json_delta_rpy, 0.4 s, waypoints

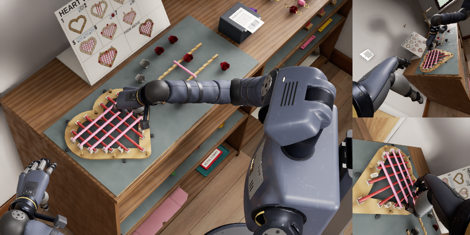R 509 -312 88, -7 -25 -96, 100 -8 -5, 8, tips 18 31 106, 18 63 107, 7 44 74, -10 41 66, -21 39 59. L 661 70 247, -2 -41 -91, -5 91 -40, 96, tips 15 12 123, 21 -106 124, 4 -106 125, -13 -107 122, -28 -104 102. Camera 296 711 1621, 3 -56 -83, -99 -14 5

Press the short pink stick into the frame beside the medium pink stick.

{"right": {"position": {"x": -33.4, "y": -68.1, "z": -1.3}, "rotation": {"roll": 0.0, "pitch": 18.7, "yaw": 24.8}, "thumb": {"thumb_x": 0.3, "thumb_y": 0.6, "thumb_z": 0.6}, "index": {"index_x": 0.6, "index_y": -0.4, "index_z": -0.1}, "middle": {"middle_x": 0.0, "middle_y": 0.1, "middle_z": 0.2}, "ring": {"ring_x": -0.1, "ring_y": 0.0, "ring_z": 0.1}, "little": {"little_x": 0.2, "little_y": 0.0, "little_z": -0.6}}, "left": {"position": {"x": 0.0, "y": -0.1, "z": 0.0}}}
